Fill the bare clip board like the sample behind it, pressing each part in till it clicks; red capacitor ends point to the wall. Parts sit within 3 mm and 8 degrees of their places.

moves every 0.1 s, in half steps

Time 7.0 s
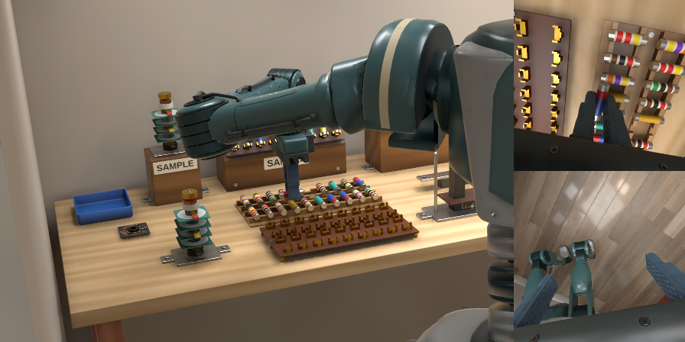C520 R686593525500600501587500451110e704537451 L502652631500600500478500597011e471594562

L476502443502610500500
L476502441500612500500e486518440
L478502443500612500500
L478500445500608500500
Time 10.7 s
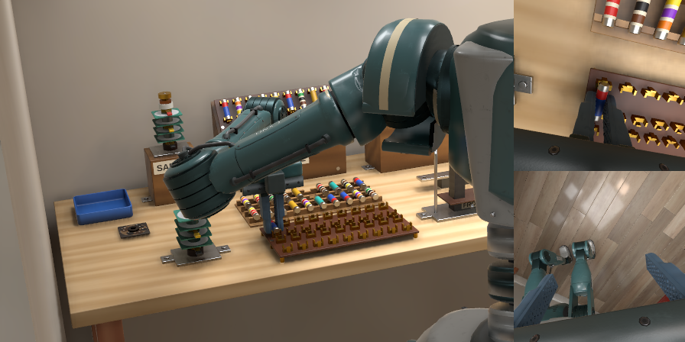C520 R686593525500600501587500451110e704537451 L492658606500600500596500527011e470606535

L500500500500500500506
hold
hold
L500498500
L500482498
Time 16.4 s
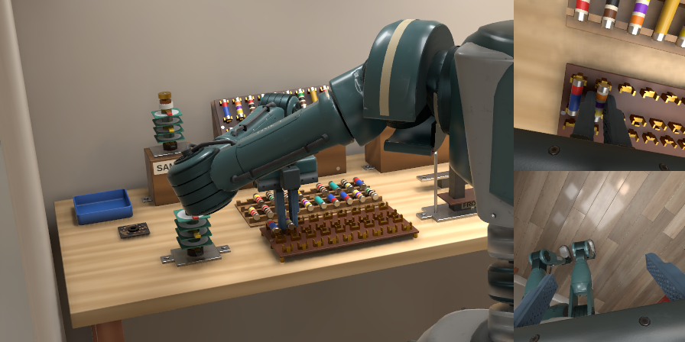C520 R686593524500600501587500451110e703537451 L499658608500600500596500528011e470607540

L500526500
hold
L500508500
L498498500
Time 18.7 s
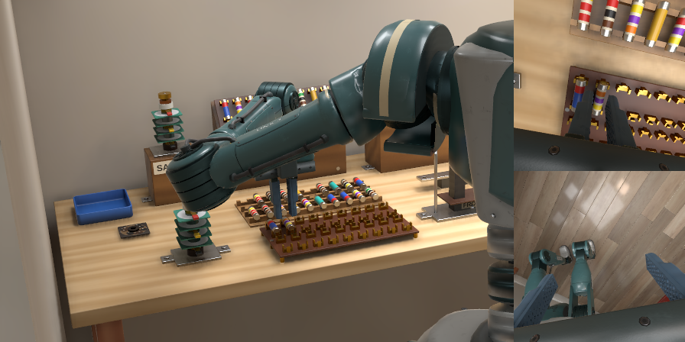C520 R686593525500600501587500451110e703537451 L497652612500600500596500528017e470606541

L466488589
L460500608
L466512587
L478520552
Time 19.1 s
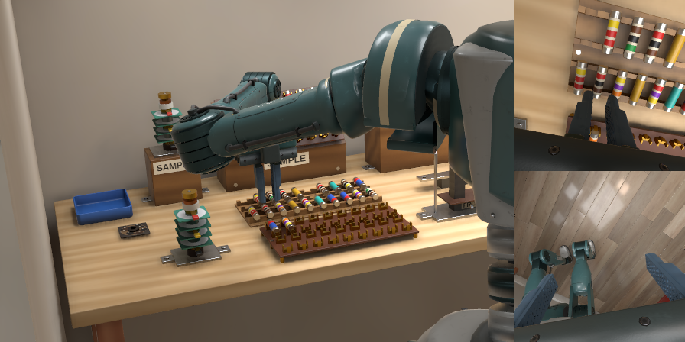C520 R686593525500600501587500451110e703537451 L491652629500600500596500527017e470598557

L490518521
hold
hold
hold
hold
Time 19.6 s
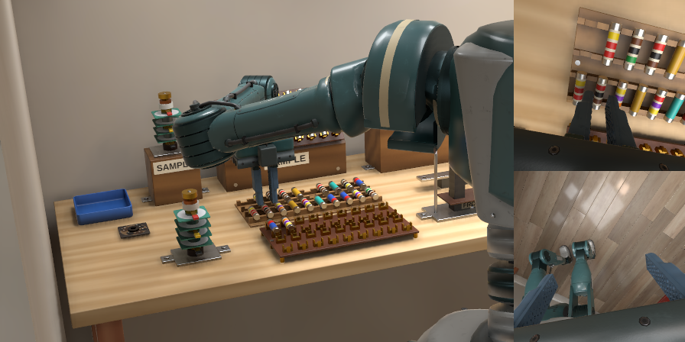C520 R686593525500600501587500451110e703537451 L489655632500600500596500527017e471596559

hold
L502502500
hold
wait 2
L498510500
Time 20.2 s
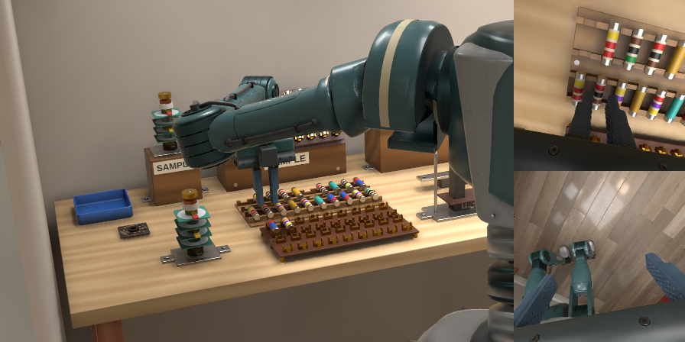C520 R686593525500600501587500451110e703537451 L490655632500600500596500527017e471596559

L498520500500498500500
L498526500
L500524500
L500518500
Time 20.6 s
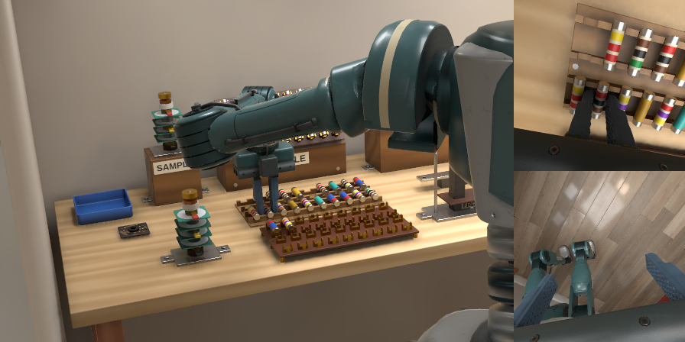C520 R686593525500600501587500451110e703537451 L489660632500600500596500528017e471597559

L500510500500500500483
hold
hold
hold
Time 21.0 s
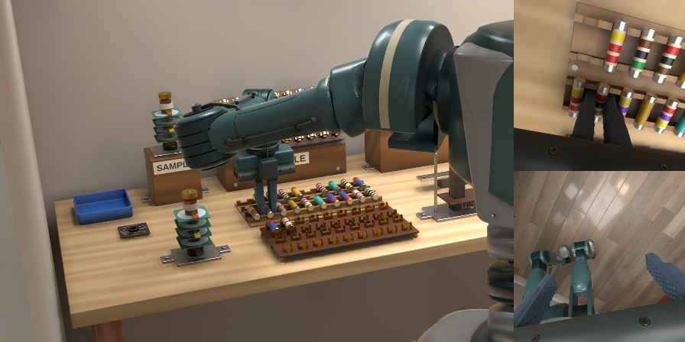C520 R686593525500600501587500451110e703537451 L489661632500600500596500528011e471597560

L500496500
L500480500
L502464498
L512460485
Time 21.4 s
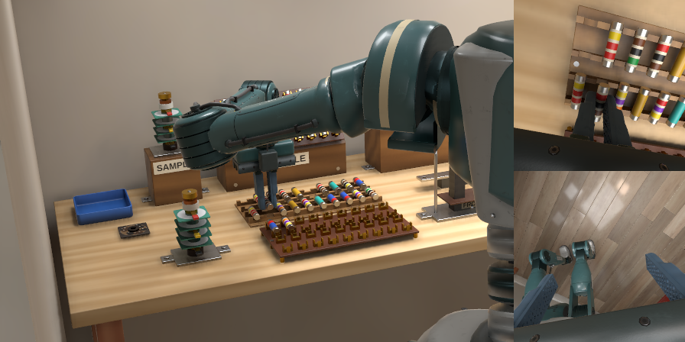C520 R686593525500600501587500451110e703537451 L490656632500600501596500528011e471597559

L524466466
L543476438
L559486418
L559496420
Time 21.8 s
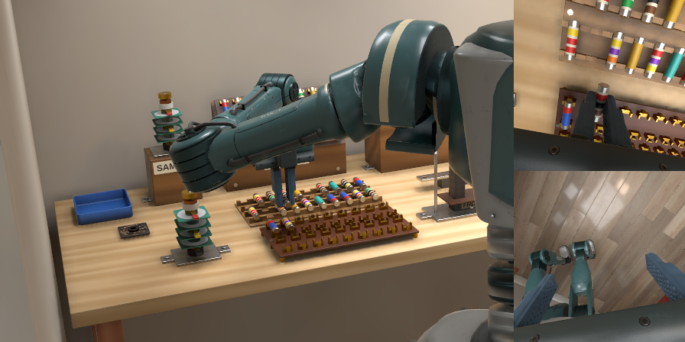C520 R686593525500600501587500451110e703537451 L500651618500600501596500528011e470602551

L547502437e498512466
L530510461e498504480
L516514480
L507510493
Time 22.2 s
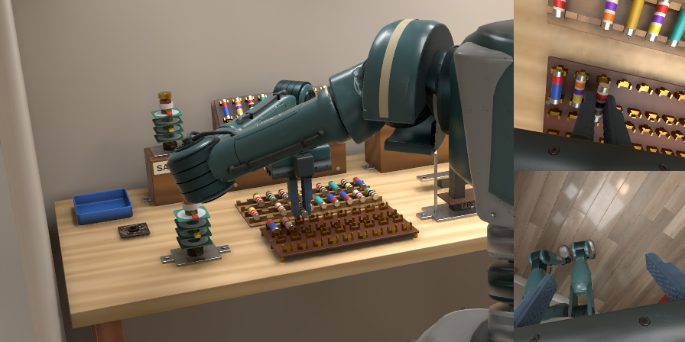C520 R686593525500600501587500451110e703537451 L505653611500600500596500528011e470605545

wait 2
L500500500
hold
L500506500
L500516500
L500520500
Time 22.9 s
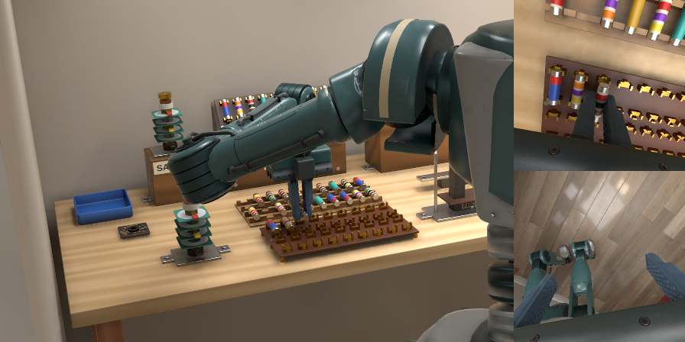C520 R686593525500600501587500451110e703537451 L506655610500600500596500528011e470605545

L500518500
L500520500
L500524500
L500526500
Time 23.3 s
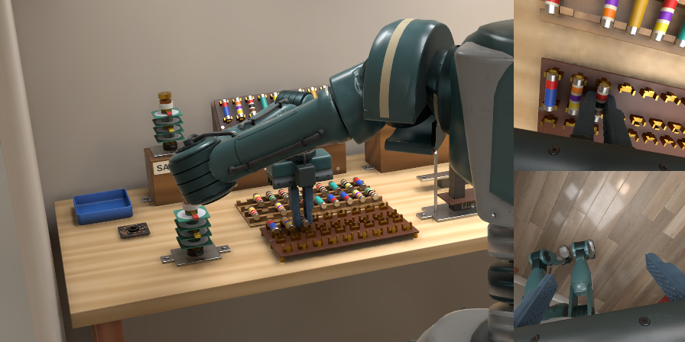C520 R686593525500600501587500451110e703537451 L506657610500600501596500528011e470605545

L500528500
L500520498
L500502498
L500496498
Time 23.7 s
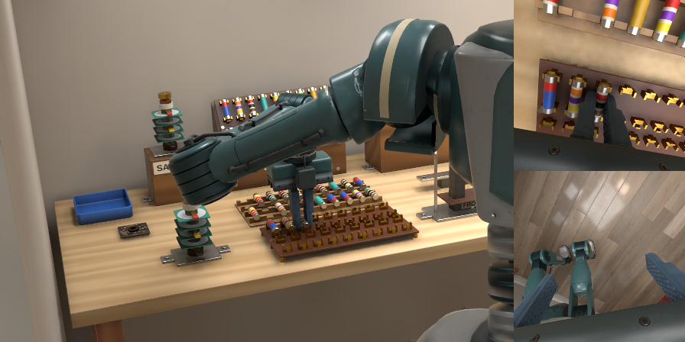C520 R686593524500600501587500451110e704537451 L506659611500600501596500528011e470605544

hold
hold
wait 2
L500500500500500500500
hold
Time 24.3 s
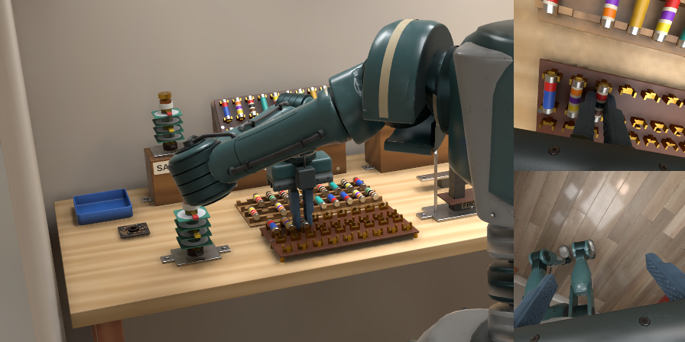C520 R686593525500600501587500451110e703537451 L506659611500600501596500528011e470606544

hold
hold
L500500500500500500510
L500500500500500500506
hold
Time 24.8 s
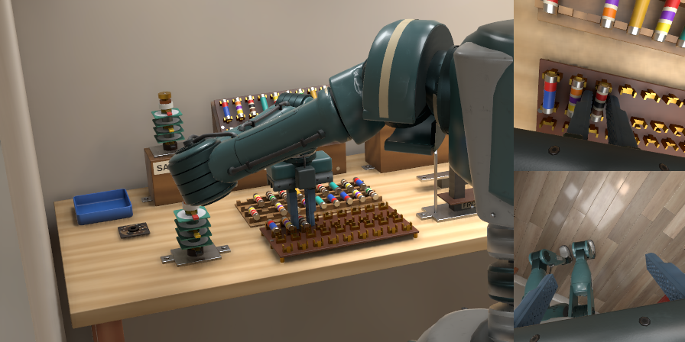C520 R686593525500600501587500451110e703537451 L506658611500600501596500528020e470605544

hold
L500492500
L500472498498500500500
L502460502
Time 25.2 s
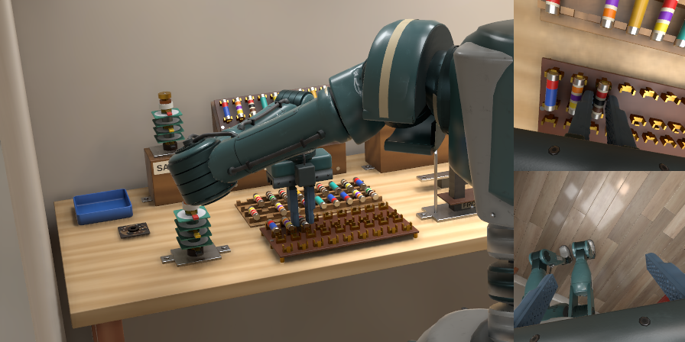C520 R686593525500600501587500451110e703537451 L506656610500600500596500528017e470605545

L504468517
L510480535
L520488560
L528492579
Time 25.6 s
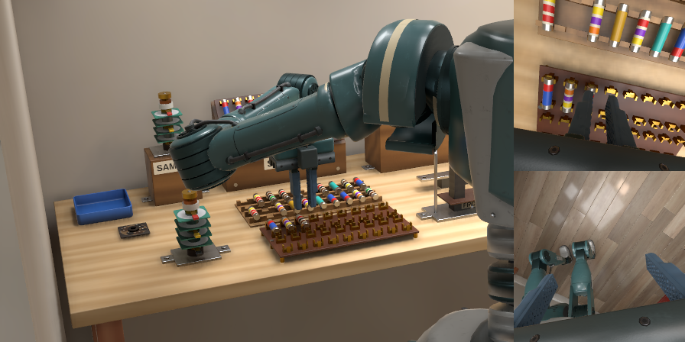C520 R686593525500600501587500451110e703537451 L508651618500600500596500528017e470601554

L531496588
L529500584500502500500e521374601
L518504570500500500500e536336594
L510510551502498500500e554346580
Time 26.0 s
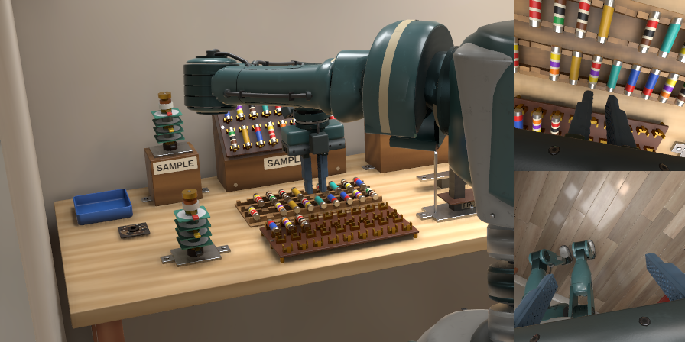C520 R686593525500600501587500451110e703537451 L514651635500600499596500527017e475575574

L508520533
L506524517
L503516506
hold
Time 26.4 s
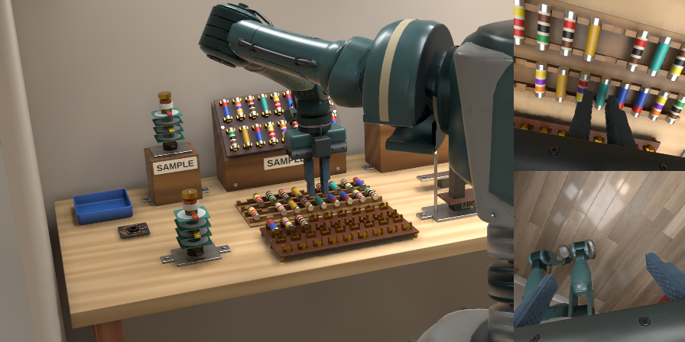C520 R686593525500600501587500451110e703537451 L515655639500600500596500528017e482563582

L500500500
hold
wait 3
L498500500
hold
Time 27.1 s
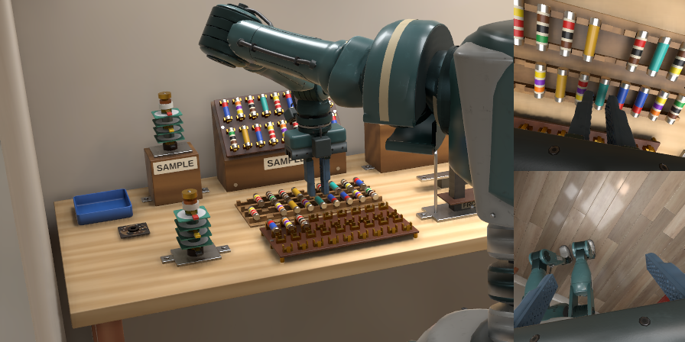C520 R686593525500600501587500451110e703537451 L515655639500600500596500528017e482563582

hold
hold
L502502500
L504504500
L506504501
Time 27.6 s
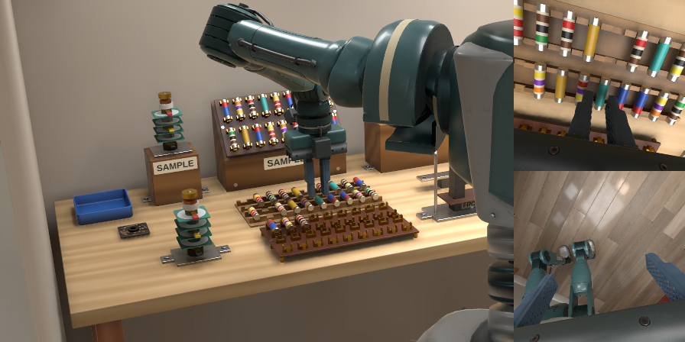C520 R686593525500600501587500451110e703537451 L515655639500600500596500528017e483563583

hold
L502508500
L502516500
L500524500
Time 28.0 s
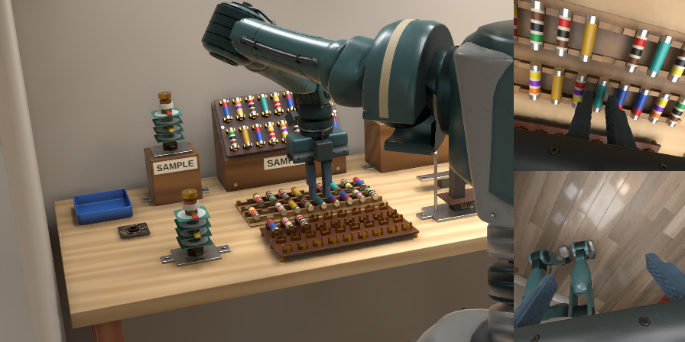C520 R686593525500600501587500451110e703537451 L516657639500600500596500528017e484563584

L500524500
L500518500
L500510502500500500483
hold
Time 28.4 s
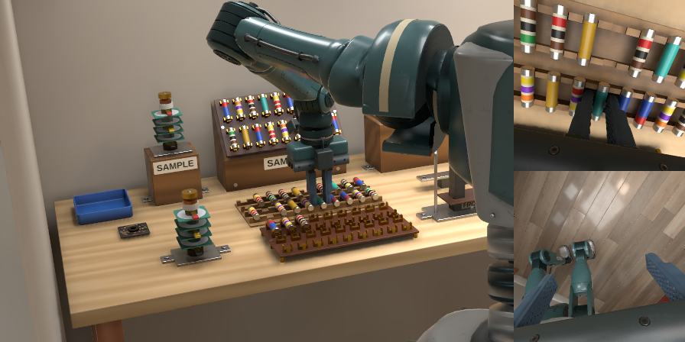C520 R686593525500600501587500451110e703537451 L516661640500600500596500528013e485563586

hold
hold
L500498498
L500482498
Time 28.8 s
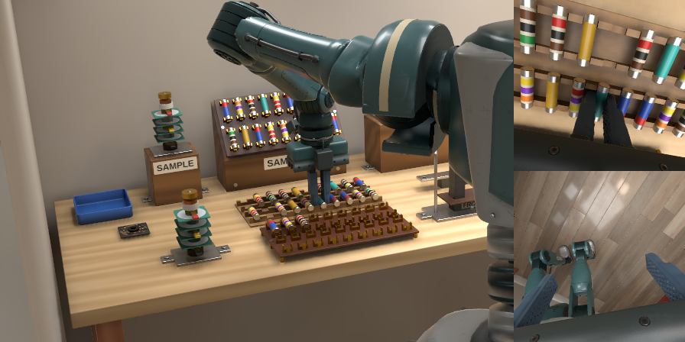C520 R686593525500600501587500451110e703537451 L516661640500600500596500527011e485563586

L498464496
L496458481
L496466465e448556444
L499480458500502500500e443620431
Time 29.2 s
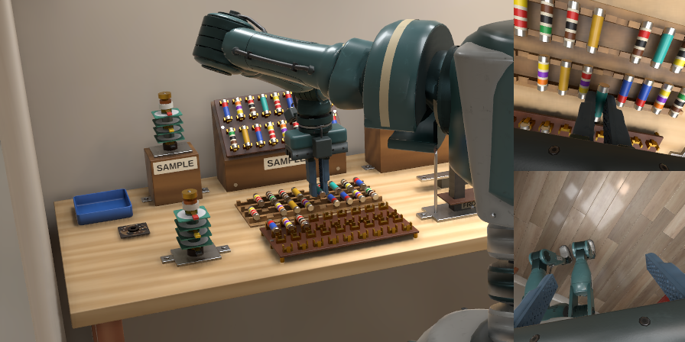C520 R686593525500600501587500451110e703537451 L515654637500600500596500528011e478568578

L501492458e463646434
L494498459e482614444
L492496459
L492496459
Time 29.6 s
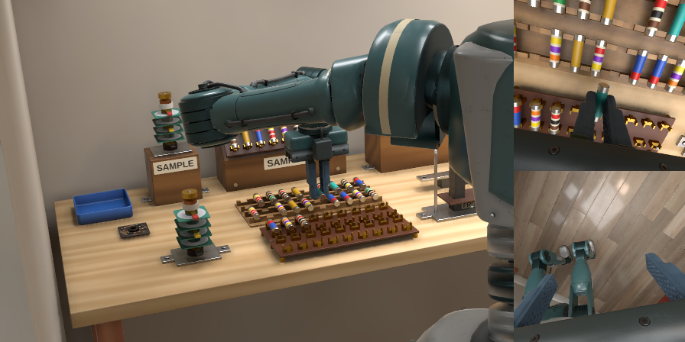C520 R686593525500600501587500451110e703537451 L515652628500600500596500527011e472592565

L493496457
L494502447
L493506437
L493510449
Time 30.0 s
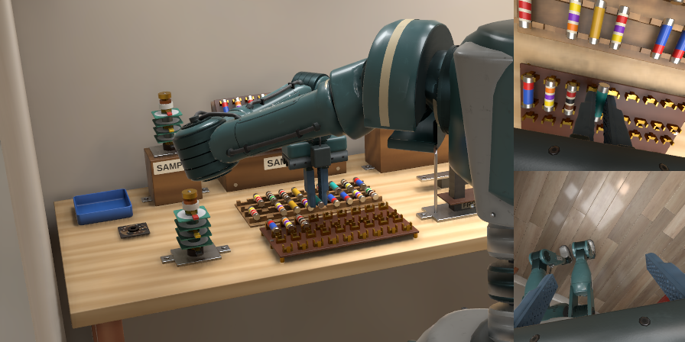C520 R686593525500600501587500451110e704537451 L513652618500600500596500528011e471601554

L495512471
hold
L500504498
hold
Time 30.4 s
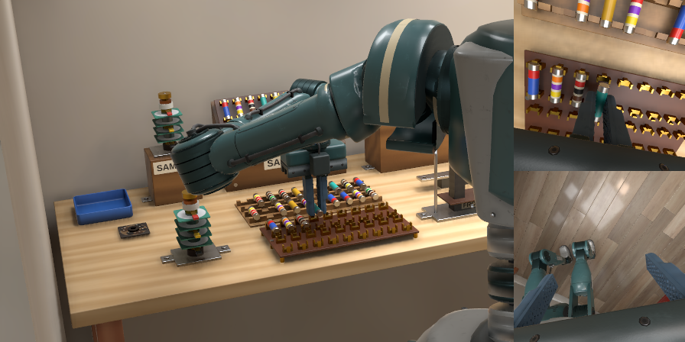C520 R686593525500600501587500451110e703537451 L512653612500600500596500528011e471604551

hold
L500510502500498500500
L500518502
L502520502
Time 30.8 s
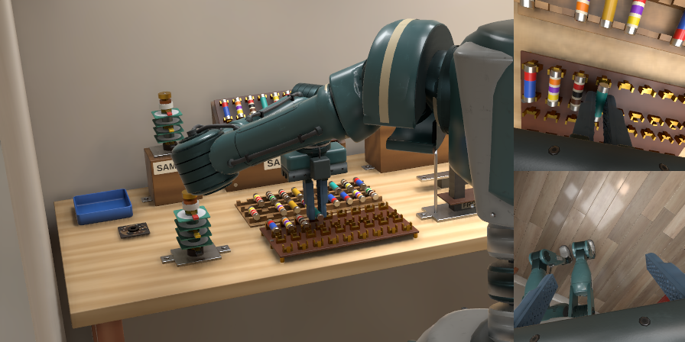C520 R686593525500600501587500451110e703537451 L512656612500600500596500528011e471604551

L500518500
L500520500
L500524500
L500524500
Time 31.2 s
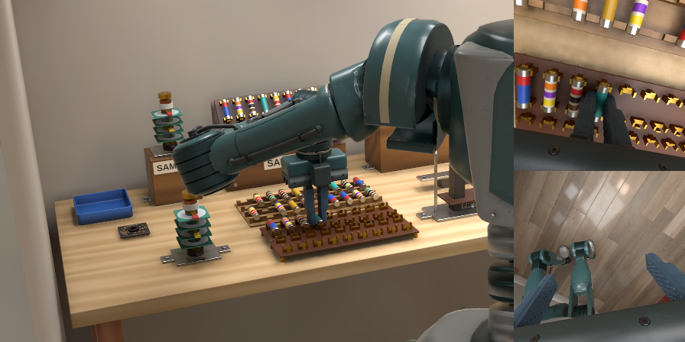C520 R686593524500600501587500451110e703537451 L513658613500600500596500528011e471604551

hold
L500510500
L500500498
L500498498
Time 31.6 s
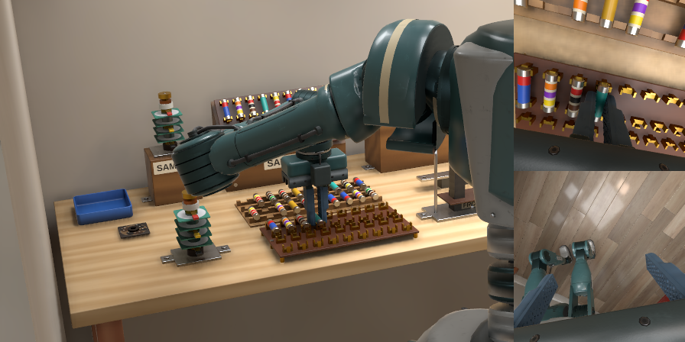C520 R686593525500600501587500451110e704537451 L513658613500600500596500528011e471604550

L500496500
hold
hold
L500496500500500500510
L500496500500500500506
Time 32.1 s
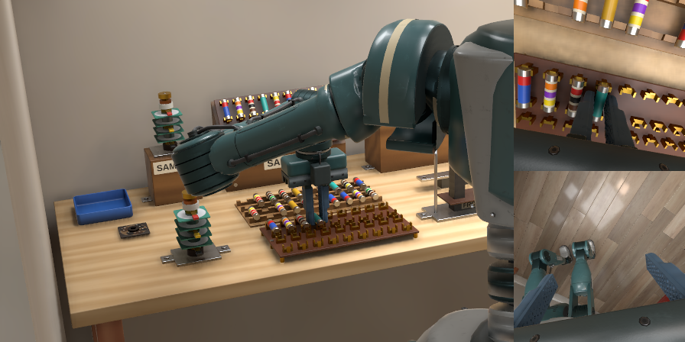C520 R686593525500600501587500451110e703537451 L512658613500600500596500528017e471604550

hold
hold
L500498500
L500482498
L498466500
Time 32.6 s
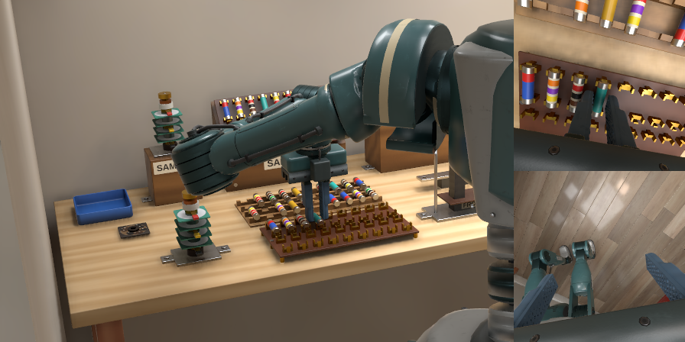C520 R686593525500600501587500451110e703537451 L513655612500600500596500528017e471604551

L491468511
L481478524
L465486546
L449492565
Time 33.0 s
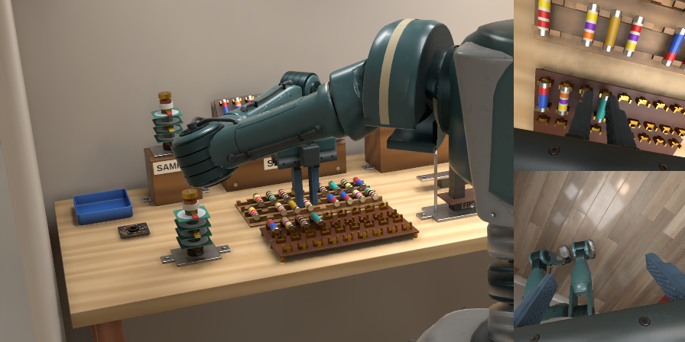C520 R686593525500600501587500451110e703537451 L508651618500600500596500529017e471602553

L437496580
L432500585500502500500
L434500585
L439502580
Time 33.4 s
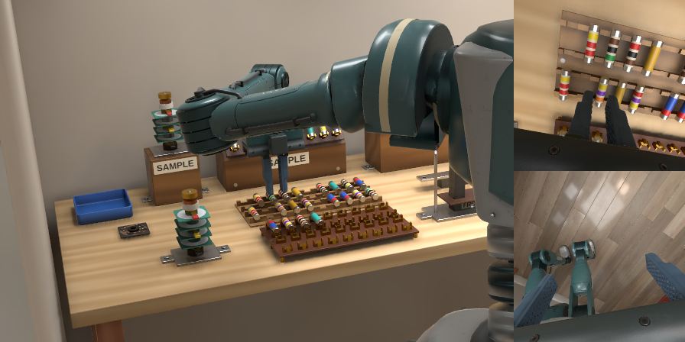C520 R686593525500600501587500451110e703537451 L493651637500600499596500527017e472593564

L451506565e512414554
L459510548e520386557
L470516531502498500500e527398551
L484518518
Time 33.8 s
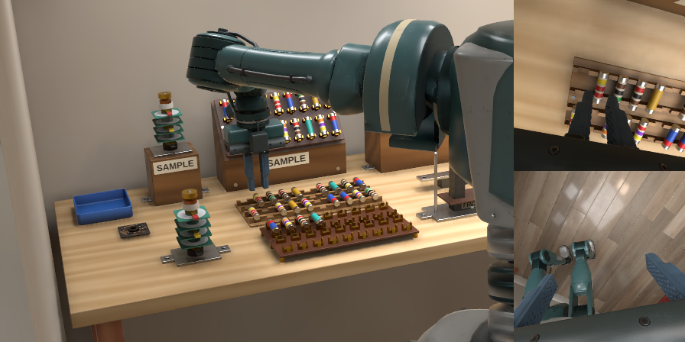C520 R686593525500600501587500451110e703537451 L485653646500600500596500528017e476572576

L495518508
hold
hold
hold
hold
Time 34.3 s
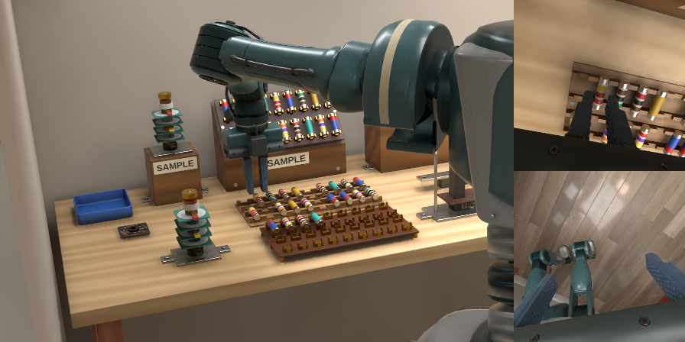C520 R686593525500600501587500451110e703537451 L485655647500600500596500528017e478569578

L502512498
L502522498
L502526500
L502524502
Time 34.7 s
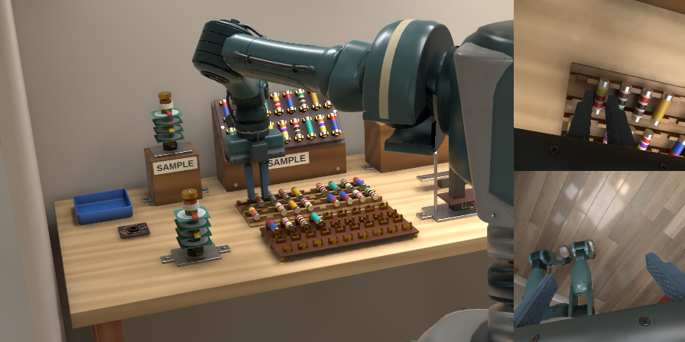C520 R686593525500600501587500451110e703537451 L485658647500600500596500528017e480568580

L500518500
L500510500500500500483
L500504502
hold
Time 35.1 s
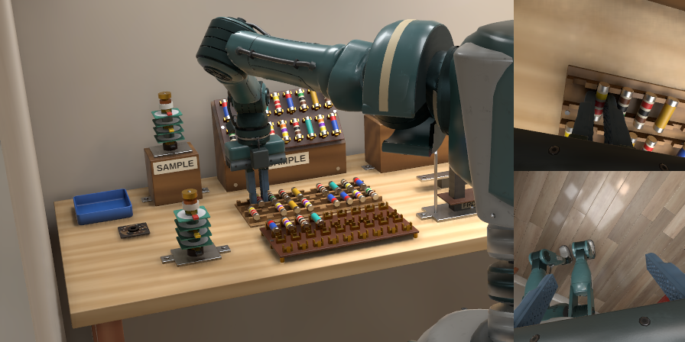C520 R686593525500600501587500451110e703537451 L486661647500600500596500528012e481568582

hold
L500498500
L500482498
L502464496
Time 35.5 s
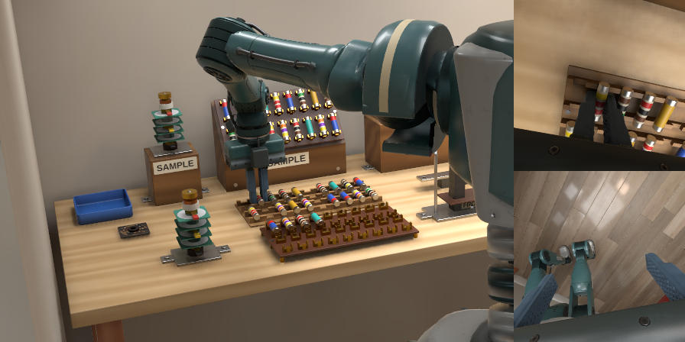C520 R686593525500600501587500451110e703537451 L485660647500600500596500528011e480568581

L511460487
L525468477498502500500e463578448
L544480465e470616442
L551486453500500500500e482602448
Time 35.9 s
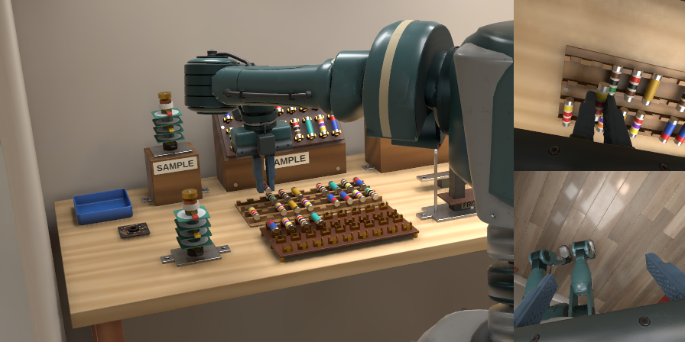C520 R686593525500600501587500451110e703537451 L489653644500600500596500527011e474583571

L559490440
L571494425
L581498418
L581500420
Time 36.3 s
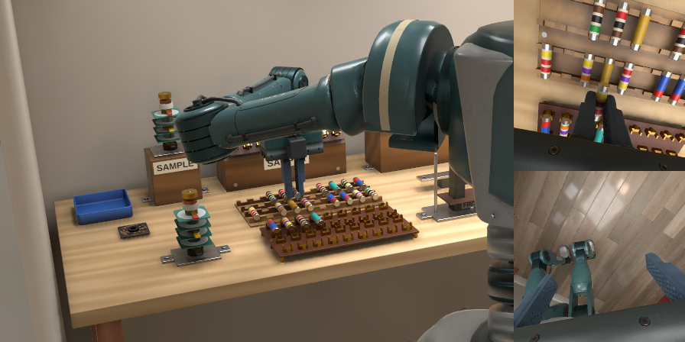C520 R686593525500600501587500451110e703537451 L505651628500600501596500528011e471597561

L572502429498500500500
L557506442
L541510458
L525512477
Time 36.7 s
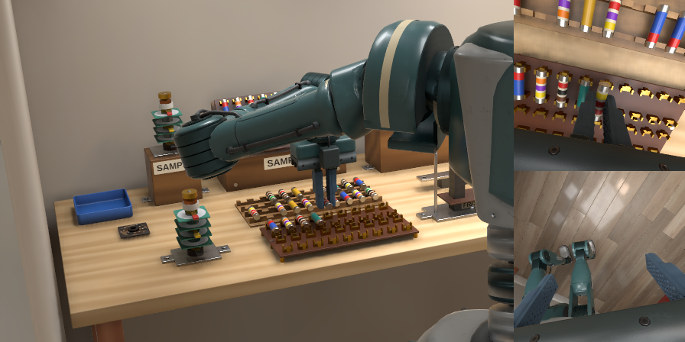C520 R686593525500600501587500451110e703537451 L518652615500600500596500528011e471600557

L511512491500500500500
hold
hold
L500500500
hold
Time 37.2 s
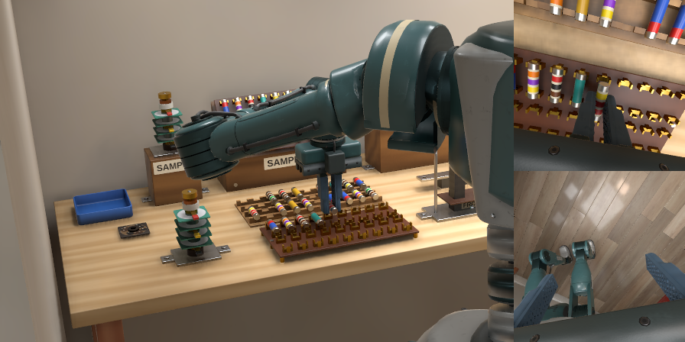C520 R686593525500600501587500451110e703537451 L519654614500600500596500528011e471600557

L502504500
L502512498
L500518500
L500520500
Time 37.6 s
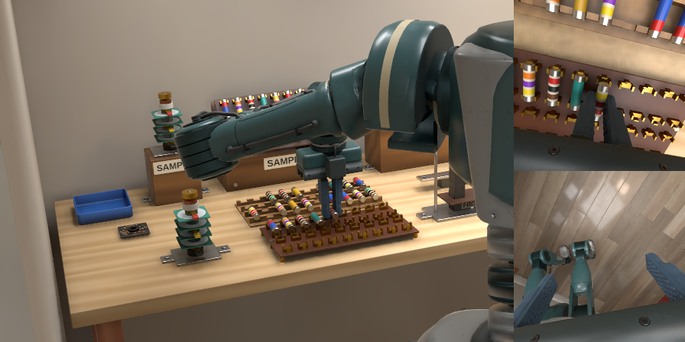C520 R686593525500600501587500451110e703537451 L520656614500600500596500528011e471600557

L500520500
L500522500
L500526500
L500524500
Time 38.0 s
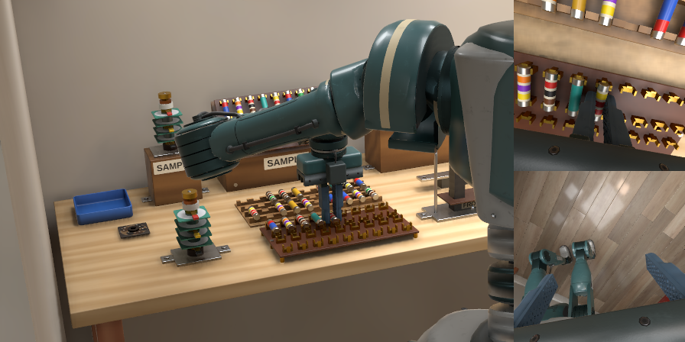C520 R686593524500600501587500451110e703537451 L520658614500600501596500528011e471601557

L500516500
L500504500
L500498500
L500496500
